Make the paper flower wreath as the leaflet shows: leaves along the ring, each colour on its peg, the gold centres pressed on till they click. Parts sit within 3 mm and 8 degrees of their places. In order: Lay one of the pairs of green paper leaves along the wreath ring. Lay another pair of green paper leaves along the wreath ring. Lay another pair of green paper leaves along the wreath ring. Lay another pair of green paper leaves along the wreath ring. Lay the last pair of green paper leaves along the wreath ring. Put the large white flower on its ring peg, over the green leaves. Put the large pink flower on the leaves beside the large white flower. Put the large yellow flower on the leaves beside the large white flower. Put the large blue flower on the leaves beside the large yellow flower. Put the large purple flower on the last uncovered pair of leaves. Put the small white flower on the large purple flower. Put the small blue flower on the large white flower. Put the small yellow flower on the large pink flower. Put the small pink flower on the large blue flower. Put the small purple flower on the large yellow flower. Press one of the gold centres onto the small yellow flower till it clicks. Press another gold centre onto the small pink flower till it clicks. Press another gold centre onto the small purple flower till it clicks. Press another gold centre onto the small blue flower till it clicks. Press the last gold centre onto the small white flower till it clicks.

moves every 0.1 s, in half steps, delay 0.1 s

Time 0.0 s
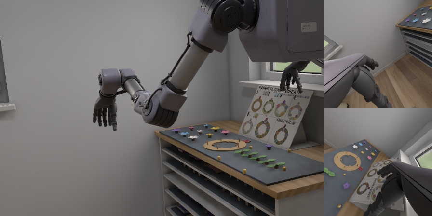C509 R643559679500600500463500593096t515488623i526605624m505606625r484606622l460602603e685549593 L445576628500600500537500407096t515512623i526395624m505394625r484394622l460398603e496550541

hold
Rm500498500
Rm500481499r501490501l500498501
Rm500456485r504458494l505476507
Rm500446462r505437467l511447495
Ri500499500m500460457r503451447l512441467
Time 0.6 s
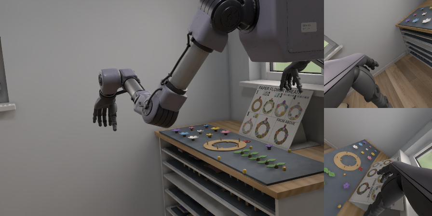C509 R643559679500600500463500593080t515488623i526605624m505560608r488560612l467573609e685549593 L445576628500600500537500407096t515512623i526395624m505394625r484394622l460398603e496550541

Rm500484470r501479455l507464454
Rm500496488l501491467
Ri500501500m500499494r500500493l499502486
Rm500500496l500501494
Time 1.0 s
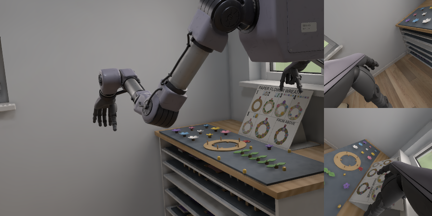C509 R643559679500600500463500593072t515488623i526605624m505543578r489540567l473538563e685549593 L445576628500600500537500407096t515512623i526395624m505394625r484394622l460398603e496550541

Rm500500497 Lm500502500
Lm500519499r501511501l501502501
Lm500544485r504542494l505524507
Li500501500m500554462r505563467l511553495
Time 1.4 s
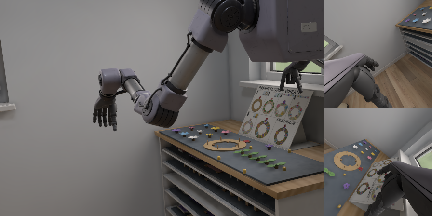C509 R643559679500600500463500593072t515488623i526605625m505543575r489540566l473538560e685549593 L445576628500600500537500407091t515512623i526395624m505418622r486412622l462406607e496550541

Lm500540457r503549448l512559467
Lm500516470r501520458l507536454
Lm500504488r500503480l501509467
Lm500501494r500501493l499498486
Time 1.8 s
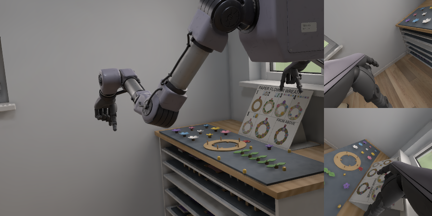C509 R643559679500600500463500593072t515488623i526605625m505543575r489540566l473538560e685549593 L445576628500600500537500407071t515512623i526396624m505456579r489460571l473463566e496550541

Li500501501m500500496r500500495l500499494
R499508491t500503501i500496501 L508504491t500497501i499508501m500500497
R497522474500502500500t500507501i499493501 L524512477500498500500t500493501i499511501
R495540455500504500500t500510501i499491501 L543524459500496500500t500490501i499512500
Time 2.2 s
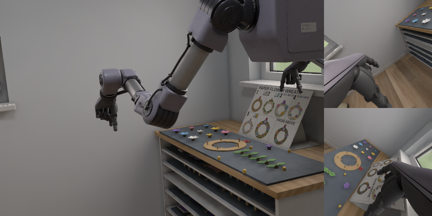C509 R643561676500600500464500593066t515491624i525601626m505543575r489540566l473538560e686550590 L447577626500600500537500407064t515509624i525404626m505457575r489460566l473462560e497551538

R493556439500504500500t500511500i499491500 L559532446500496500500t500489500i499510495
R493564432500506500500t500510498i499490497 L565536437500496500500t500490498i499510491
R493568428500506500500t500510493i499490493 L570538432500496500500t500490493i500505493
R492568426500506500500t500510489i499490489 L570538432499494498500t500490489i500504493
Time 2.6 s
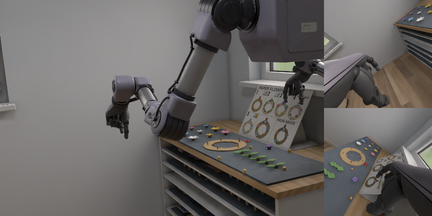C509 R641574662500600500468500595044t515506622i524586623m505543575r489540566l473538560e684557573 L461584613499600500541501409042t515494622i524417618m505457575r489460566l473462560e505558521

R492568426500506500500t500510486i499491487 L571538431499494498500t500496493i500504494
R490568427500506500500t500510491i499491491 L571538431500496500500t500496493
R491570424500506500500t500510496i499491496 L573540430500496500500t500497500i500503500m500500499
R491570424500506500500t500508499 L572538433499494498500t500490498i499508498m500500497r500500498l500500498
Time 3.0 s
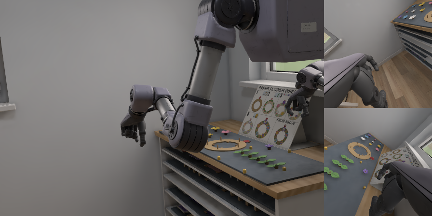C509 R639588646500600500472500596025t515519609i523574610m505543575r489540566l473538560e675561550 L476592598499600501544501410033t515487613i524421612m505457574r489460566l473462560e519562504

R492570426499506498500t501506498i500494498m500500498r500501499l500500499 L572538433499494498500t500499500i500501500m500499500r500499500l500500499
R491568429499506498500t500500499i500499500m500500499r500501500 L572538433500494500500t500496499i500503499m500500499r500500499l500500499
R494562437500506500500t500501500i500498500 L571538431500496500500t500503497i500496499m500500502r500500501l500500501
R495546455t500501501m500500501 L569538435499496498500t500503498i500496500
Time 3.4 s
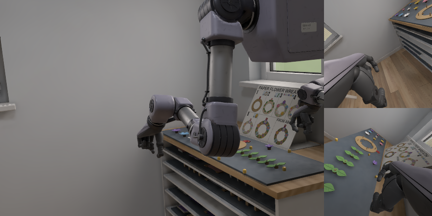C509 R638603631500600500476500597018t516523608i523569609m505543573r489541566l473538559e664559530 L492600584499600501548501412027t515483612i523425611m505456573r489460565l473462559e539562490

R497524471500502500500t500503499i499495498m500500501r500500499 L560536445499496498500m500500501
R498506489t501511496i499488495m500500497r500500497l500500498 L544526461500496500500
R500502496t500499500i500500501m500500501r500499500l500500501 L527512475
Rt499498501m500500501 L514504488
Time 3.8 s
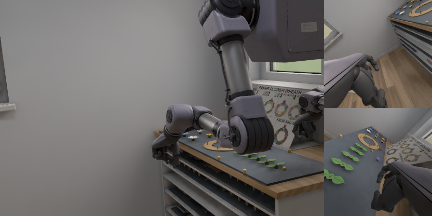C509 R637606627500600500477500597007t516530606i522561607m505543573r489540564l473538558e662558525 L502606574500600500550500414032t515486611i524421612m505456574r489460566l473462559e554558483

R498500501t499495502r500500502
hold
Ri500501500
hold
B501501499
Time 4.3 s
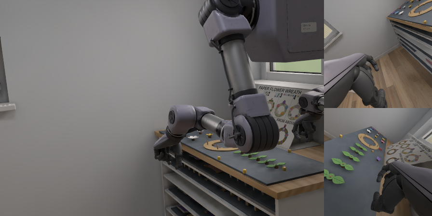C509 R637606627500600500477500597015t515525608i523567610m505543574r489540566l473538560e662558525 L502606574500600500550500414032t515486611i524421612m505456574r489460566l473462559e555558483

B503505496
B507510492
B511515488
B515521485
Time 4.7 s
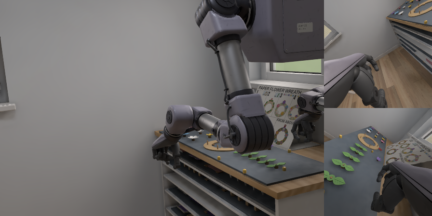C509 R635606627500600500479500598015t515525608i523567610m505543574r489540566l473538560e657558525 L499606577500600500548500412032t515486611i524421612m505456574r489460566l473462559e549558485

B518526481
B521530477
B525534473
L498500501 B527537471
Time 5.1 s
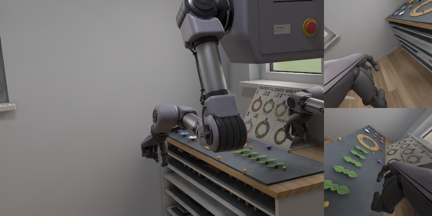C509 R627606629500600500486500599015t515525608i523567610m505543574r489540566l473538560e642558525 L488606587500600500542500409032t515486611i524421612m505456574r489460566l473462559e532558492

B530541468
B533545465
B536548462
B538551460
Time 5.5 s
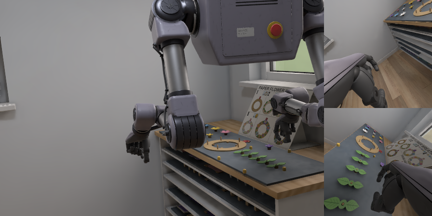C509 R614606632500600500496500600015t515525608i523567610m505543574r489540566l473538560e619558527 L471606605500600500533500406032t515486611i524421612m505456574r489460566l473462559e506558505

B540553458
B540554457
B542556456
B544559454
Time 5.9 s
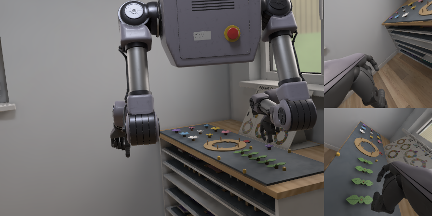C509 R599606637500600500509500600015t515525608i523567610m505543574r489540566l473538560e590558532 L454606629500600500520500402032t515486611i524421612m505456574r489460566l473462559e475558526

B545559454
B544559453
B544558454
B544557454
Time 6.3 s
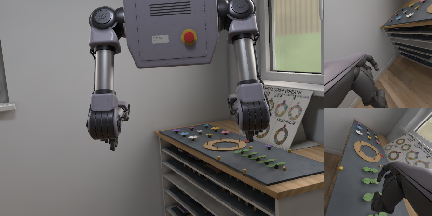C509 R583606645500600500523500597015t515525608i523567610m505543574r489540566l473538560e559558543 L438606658500600500506500400032t515486611i524421612m505456574r489460566l473462559e445558553

B543557455
B542557455
B541555457
B540553458
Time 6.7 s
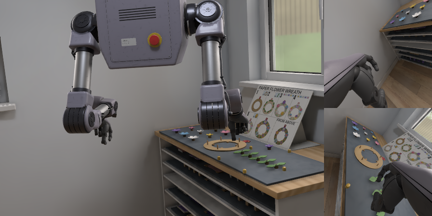C509 R569606655500600500536500593015t515525608i523567610m505543574r489540566l473538560e532558557 L428606687500600500493500400032t515486611i524421612m505456574r489460566l473462559e420558583

B537550461
B536548462
B533545464
B530541468
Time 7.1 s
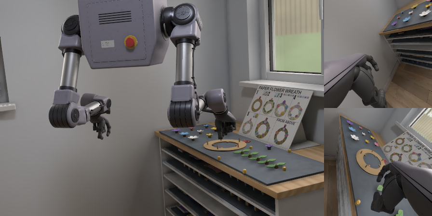C509 R559606665500600500547500588015t515525608i523567610m505543574r489540566l473538560e511558572 L422606713500600500481500402032t515486611i524421612m505456574r489460566l473462559e402558610

B528538471
B524534474
B521529477
B518526480
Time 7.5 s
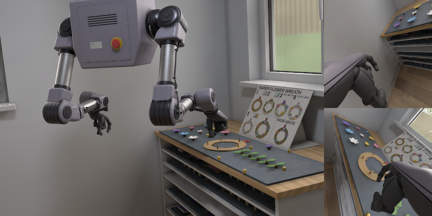C509 R552606673500600500554500584015t515525608i523567610m505543574r489540566l473538560e496558584 L420606732500600500473500404032t515486611i524421612m505456574r489460566l473462559e391558631

B514520484
B511516488
B508511492
B504506496
